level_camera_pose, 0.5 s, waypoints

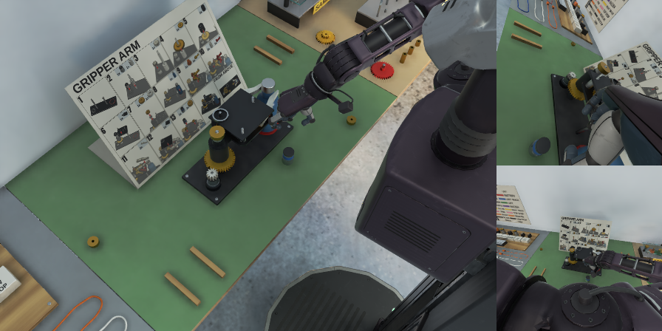R 98 878 651, 1 100 0, -99 1 -17, 31, tips 13 10 91, 13 69 92, 5 37 62, -8 34 55, -18 33 50. Base. Camera 1022, 0 85 53, 100 0 0
R524719413501600500401501483031t500500500i500500500m500500500r500500500l500500500 B500500500

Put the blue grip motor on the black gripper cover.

R525736413501600500401501483031t499500500
